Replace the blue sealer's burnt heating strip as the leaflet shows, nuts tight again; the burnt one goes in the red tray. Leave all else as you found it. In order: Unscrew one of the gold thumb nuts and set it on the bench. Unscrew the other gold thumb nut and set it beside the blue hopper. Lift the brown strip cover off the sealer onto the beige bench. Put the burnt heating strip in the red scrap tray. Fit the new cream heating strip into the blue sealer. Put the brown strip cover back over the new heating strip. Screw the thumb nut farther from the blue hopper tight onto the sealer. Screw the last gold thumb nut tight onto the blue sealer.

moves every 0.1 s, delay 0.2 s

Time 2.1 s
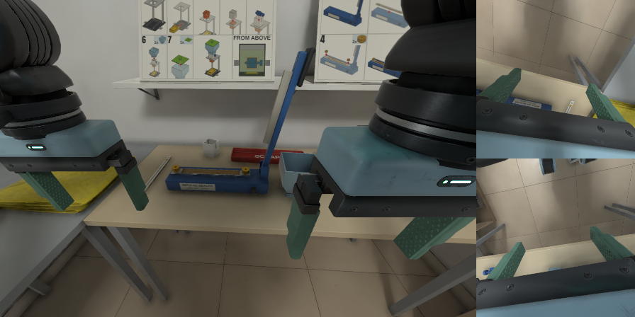C532 R534546275501600500400501500110e608511275 L451553295500600500400500501110e383518267

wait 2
L502501499499499499500
L505501496498499496500
L509501494497498494500
L512502492496497492500e498501498
L516502489494496490500e497499496
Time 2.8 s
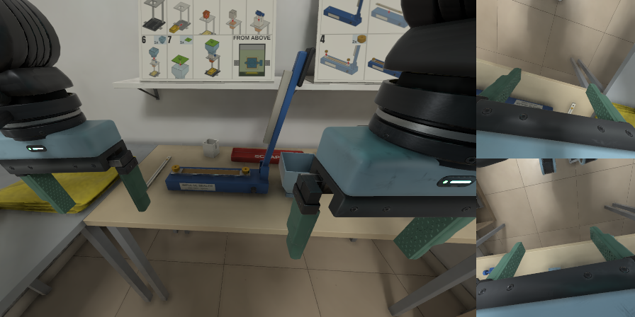C532 R534546275501600500400501500110e608511275 L453553294504600498400504499110e383519267

L519500487492494488500e496501496
L522499485491493486500e495503496
L524496483489492484500e494504495
L526492482487490482500e493503493
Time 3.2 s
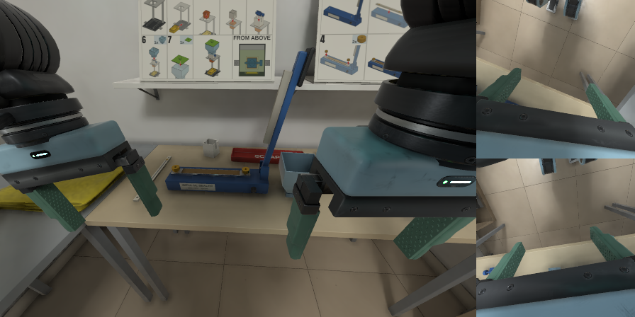C532 R534546275501600500400501500110e608511275 L459554290517598490402516492110e381519265

L528488482484488481500e493505494
L530483483482486480500e493505494
L530479485480484479500e492506493
L529473488478482479500e491507492
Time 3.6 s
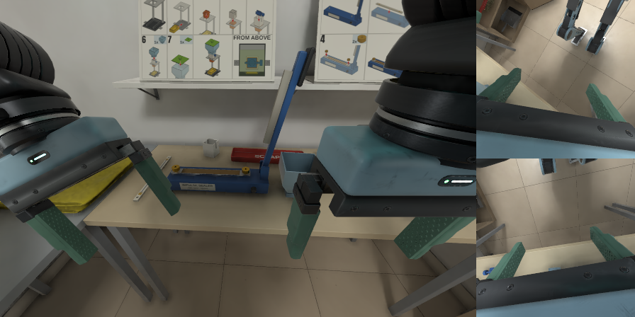C532 R534546275501600500400501500110e608511275 L472549281548584474414539468110e379521263

L527468493475481479500e491507492
L524464499472479479500e491507491
L520462506470478479500e491508491
L515461514468477479500e491507490
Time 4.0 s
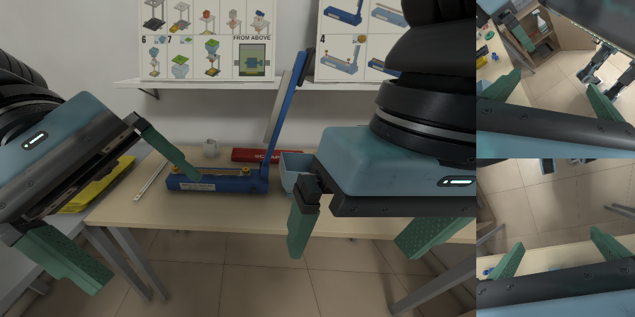C532 R534546275501600500400501500110e608511275 L485537276578553468442544432110e375523260

L509462522465476479500e492507490
L503465530463476480500e491509490
L496471536462476482500e491510490
L490479541461476483500e492507489
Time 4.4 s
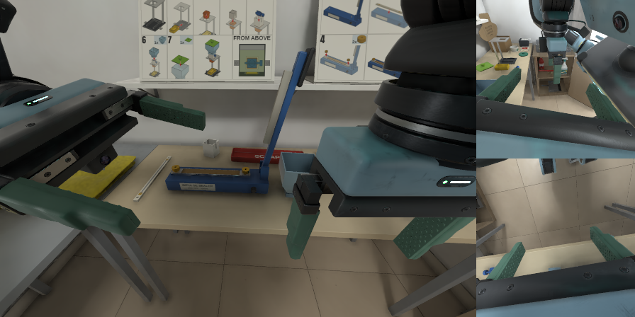C532 R534546275501600500400501500110e608511275 L491520284598513484482512402110e372526256

L484488545461476483500e493506489
L479498546461476484500
L474507546460477485500
L471517542460478486500
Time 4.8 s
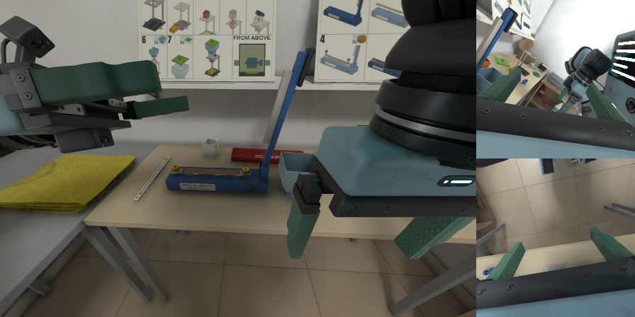C532 R534546275501600500400501500110e608511275 L486513303597489521514454412110e368529251

L470526537461478488500
L469533531463479489500e494505489
L469539524464480490500e495508491
L469543518465481492500e495507491
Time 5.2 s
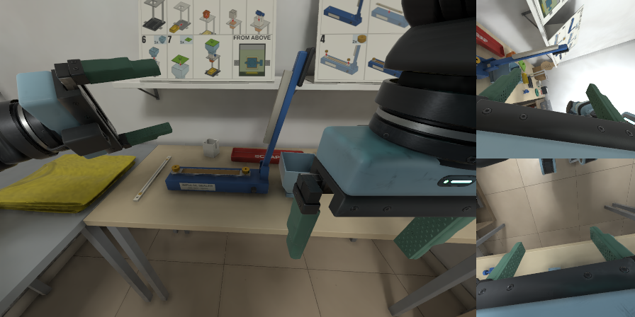C532 R534546275501600500400501500110e608511275 L475520319584494554522413455110e365532246

L472544510467483493500
L475543503469484494500
L476542498471485495500
L479540494474487496500
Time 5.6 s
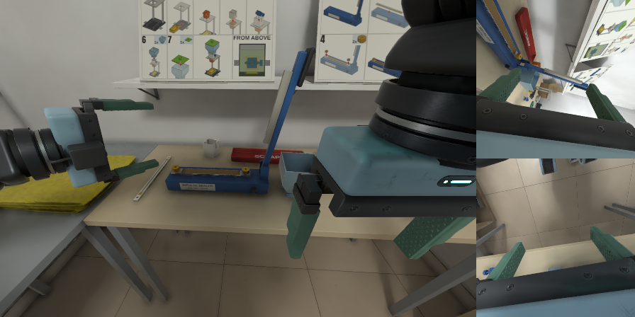C532 R534546275501600500400501500110e608511275 L462538327566519573515402512110e363535242

L482536490477488497500
L485531489480490498500
L488527488482492499500
L490522489485493499500
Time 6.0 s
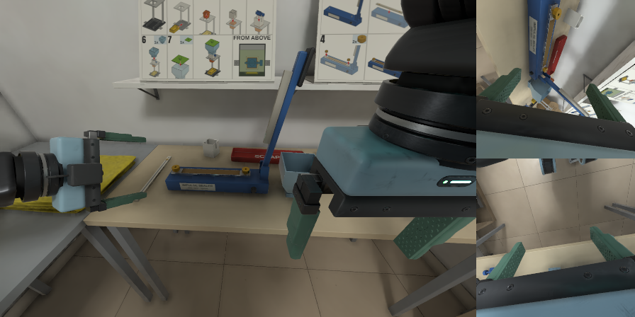C532 R534546275501600500400501500110e608511275 L451557323551548572500417555110e361537239

L492517491489494499500
L494512493492496500500
L497507495495498500500
L499502498498499500500
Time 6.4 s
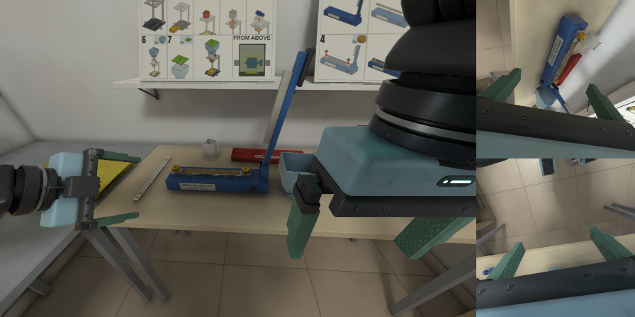C532 R534546275501600500400501500110e608511275 L447567319545561565493430571110e361539237

hold
hold
B501499500
L500500500 B508495500
B518488500
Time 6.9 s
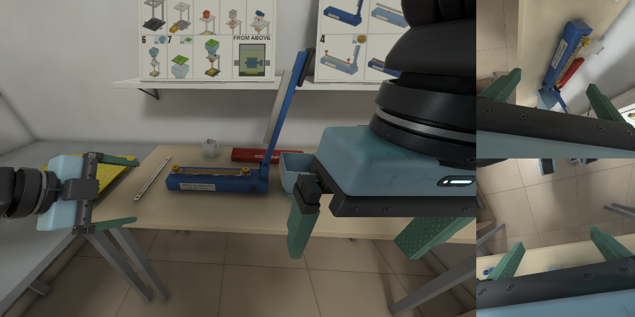C532 R534546275501600500400501500110e608511275 L446568318544563564492432573110e361539237

B530480500
B539474500
B544470501
B547469501
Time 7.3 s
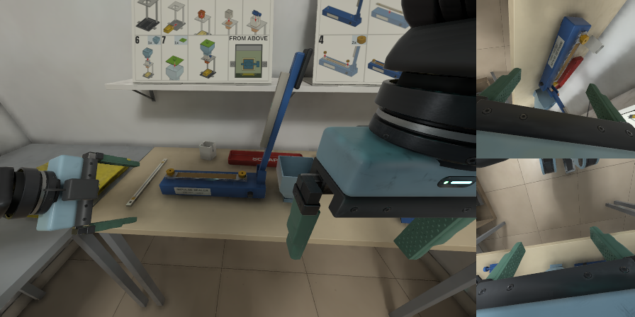C532 R534546275501600500400501500110e610511278 L446568318544563564492432573110e362539240

B547469500
B543471500
L500500500 B537475501
B528481501
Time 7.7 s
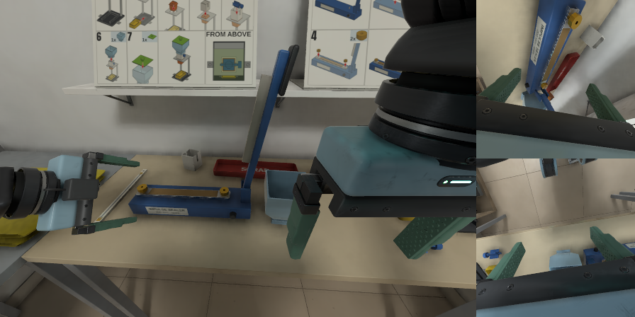C532 R534546275501600500400501500110e608511275 L446568318544563564492432573110e360539237

B518488500
hold
hold
hold
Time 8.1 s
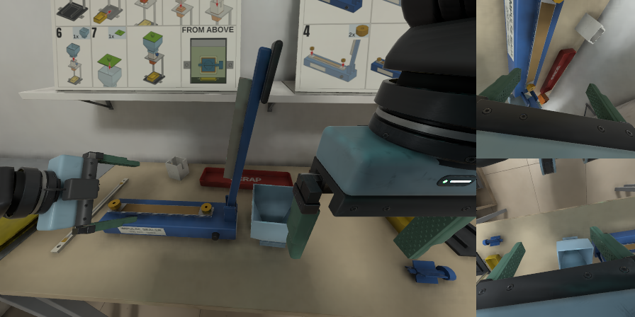C532 R534546275500600500400500500110e608511276 L446568318544564564492432573110e361539237

hold
hold
hold
hold
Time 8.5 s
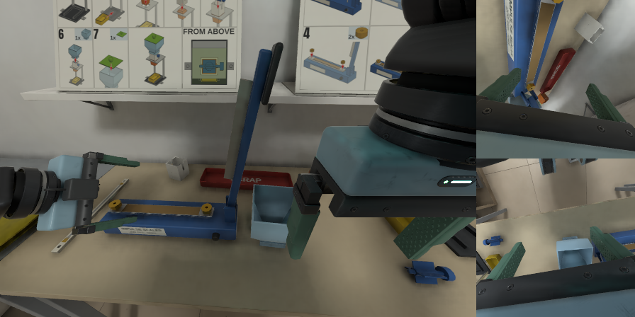C532 R534546275501600500400501500110e608511276 L446568318544563564492432573110e361539237

L491502503491499505460
L482504506481499511460e508494522
L476505507474499516460e513490532
L472506506470498519460
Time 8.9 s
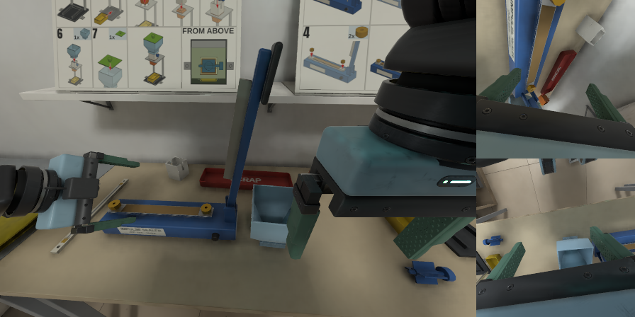C532 R534546275501600500400501500110e608511276 L446568318543565563492434574110e361538239

L471504506469498520463
L472503505470498519500
L478501503477498515500
L484500502485499511500
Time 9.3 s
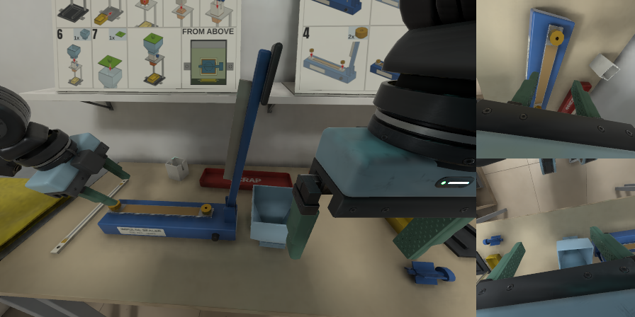C532 R534547275501600500400501500110e608511276 L433570321518595526504473596049e369532254

L491500501492499507500
L496501501496499503500
L498500501499500501500
hold
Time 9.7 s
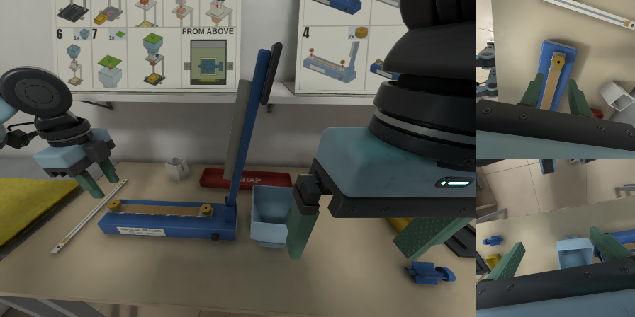C532 R534547275501600500400501500110e608511275 L426570323502600502505498600040e376528263

L500500500
hold
L500502500500500500497
L497512501
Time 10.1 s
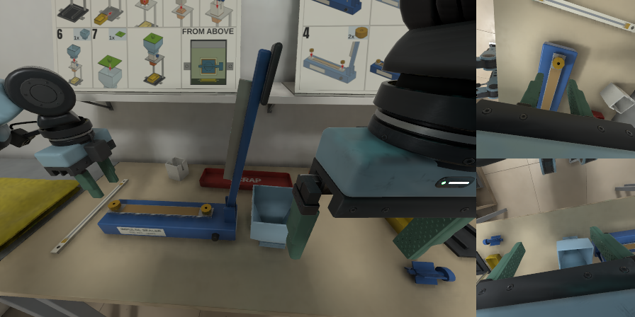C532 R534547275501600500400501500110e608511276 L425570323500600500505500600040e377528264

L494523502e497505498
L493530502
L494531502
L496528502
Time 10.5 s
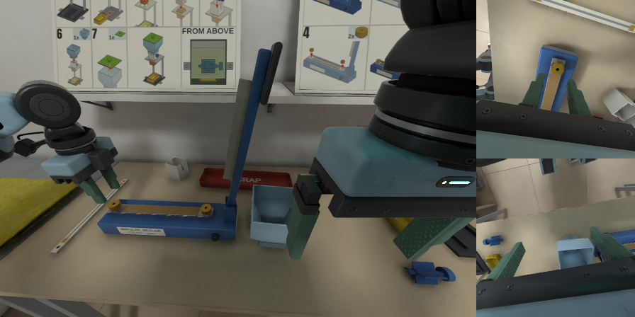C532 R534546275501600500400501500110e608511275 L424577323500600500505500600037e376529263

L498521501
L500511500
hold
hold
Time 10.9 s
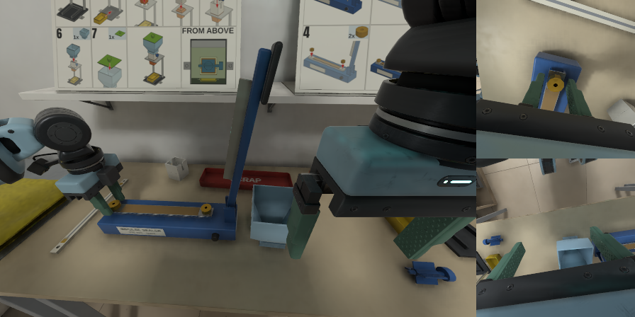C532 R534546275501600500400501500110e608511275 L422587324500600500505500600037e374534263

L500500500500500500463
hold
hold
hold
hold
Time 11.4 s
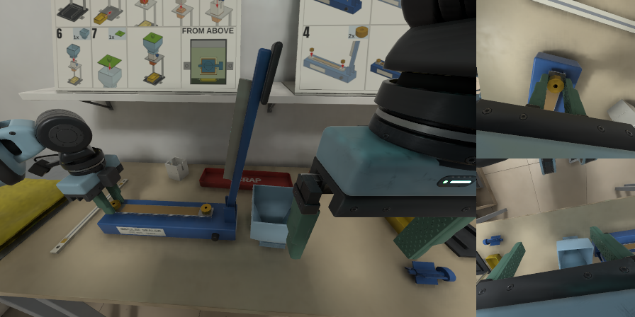C532 R534546275501600500400501500110e608511275 L422588324500600500505500600025e374534263

hold
L500500500500479500500
L500500500500458500500e501496500
L500500500499452500500
L500500500499451499500
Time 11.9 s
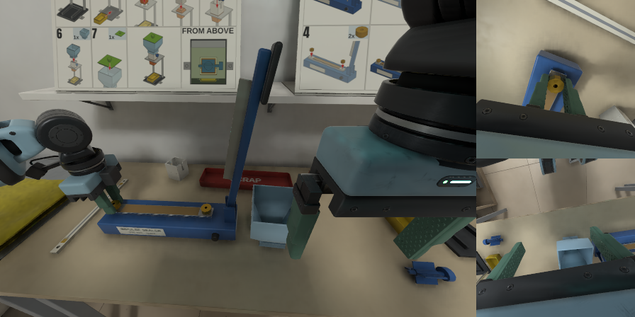C532 R534546275501600500400501500110e608511275 L422588324500600500483500598025e374534263

L500500500500451499500e500497499
L500500500500451499500
L500500500500451499500
L500500501500451499500e500497499
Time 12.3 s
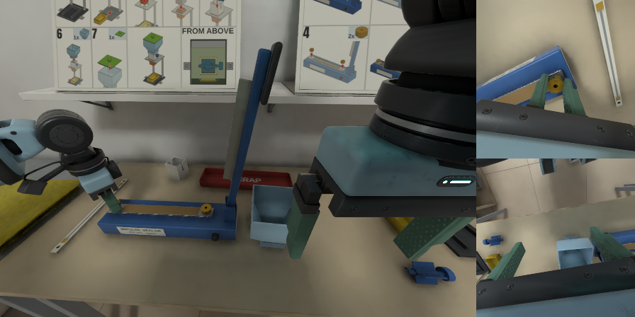C532 R534546275501600500400501500110e608511275 L422588324499600500420499561025e375533263

L500500501500451498500
L500500501500450498500
L500500501500450499500e500497499
L499500501500451499500
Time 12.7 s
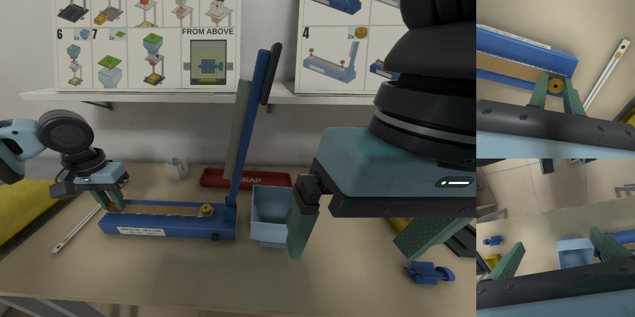C532 R534547275501600500400501500110e608511276 L422588324499600500401499490025e375532263

L499500501500451499500
L499500501501450499500e500495498
L499500501501451499500
L499500500501451499500
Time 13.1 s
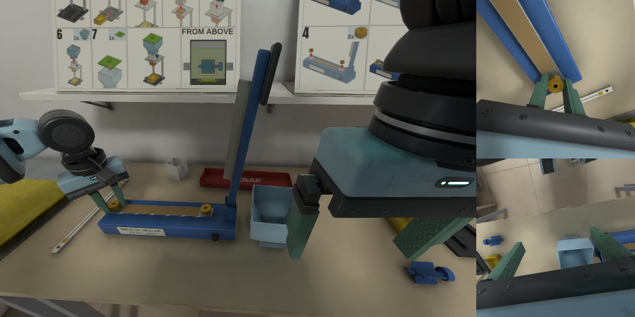C532 R534547275501600500400501500110e608511276 L422588324499600499435499424025e375531263

L499500500501451499500
L499500500501451499500e500495498
L499500500501450499500
L499500500500454499500
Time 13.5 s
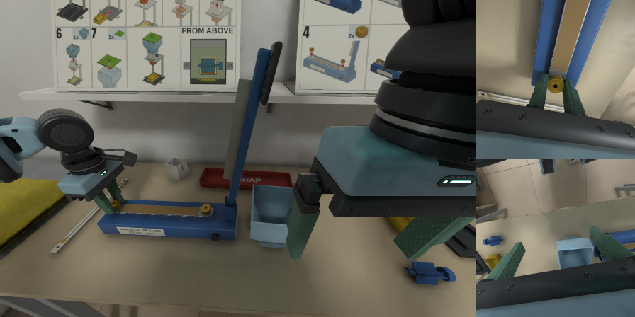C532 R534546275501600500400501500110e608511275 L422588324499600499495499400025e375530263

L499500500500472499500
L499500500500494500510
L499500500500521500500
L500500500500542500500e499501499
